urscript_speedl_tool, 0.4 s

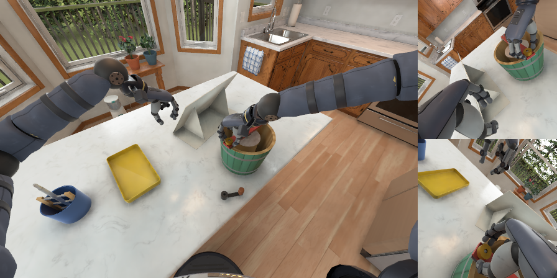R 78 441 392, 0 100 0, -75 0 66, 35, tips 16 22 124, 24 72 125, 7 72 125, -10 41 65, -22 39 60. L -152 369 435, 0 100 0, -74 0 -67, 34, tips 15 -23 124, 23 -71 126, 6 -71 126, -10 -40 67, -22 -39 60. Base. Head -2 48. Camera 662, 0 74 67, 100 0 0

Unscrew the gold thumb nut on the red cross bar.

speedl(in_tool([0.000, 0.000, 0.000, 0.00, 0.01, 0.93]), a=5) # right
rq_move(160) # right
set_thumb([0.000, 0.000, 0.000]) # right
set_index([0.000, 0.000, 0.000]) # right
set_middle([0.000, 0.000, 0.000]) # right
set_ring([0.000, -0.003, 0.002]) # right
set_little([0.000, 0.000, 0.000]) # right
speedl(in_tool([0.000, -0.001, 0.000, 0.00, 0.00, 0.00]), a=5) # left
rq_move(164) # left
set_thumb([0.000, 0.000, 0.000]) # left
set_index([0.000, 0.000, 0.000]) # left
set_middle([0.000, 0.000, 0.000]) # left
set_ring([0.000, 0.000, 0.000]) # left
set_little([0.000, 0.000, 0.000]) # left
set_base([0.000, 0.000, -0.002])
set_head([0.00, 0.00])
